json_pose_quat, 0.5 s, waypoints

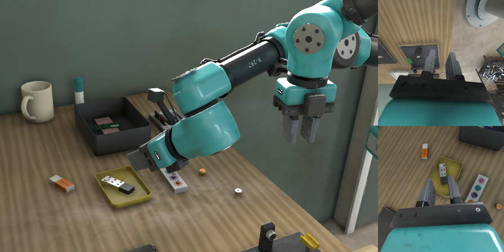R 849 71 944, 62 -53 -57, -65 -76 0, 30. L 564 164 1031, 0 1 -100, -100 -6 0, 26. Camera 902 870 1421, -16 -88 -45, -99 16 3
{"right": {"position": [0.849, 0.071, 0.944], "rotation": [0.160, 0.831, -0.309, 0.433], "gripper": 0.030}, "left": {"position": [0.564, 0.164, 1.031], "rotation": [0.005, -0.729, 0.684, 0.005], "gripper": 0.026}}

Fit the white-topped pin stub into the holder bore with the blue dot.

{"done": true}
